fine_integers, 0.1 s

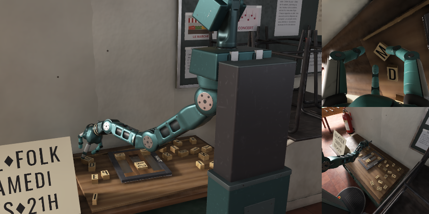R 725 284 78, 43 24 -87, -75 -43 -50, 59, tips 0 -38 152, 33 19 152, -33 19 153. Base. Camera -847 669 765, 86 -43 -28, -45 -89 1
72494,28428,7771,-23097,13418,-3636,5929,0,-3766,15241,3291,1900,15224,-3305,1908,15253,0,0,0

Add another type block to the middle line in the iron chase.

73076,28080,7896,-23099,13417,-3633,6009,0,-3789,15246,3249,1933,15224,-3312,1955,15259,23,0,3
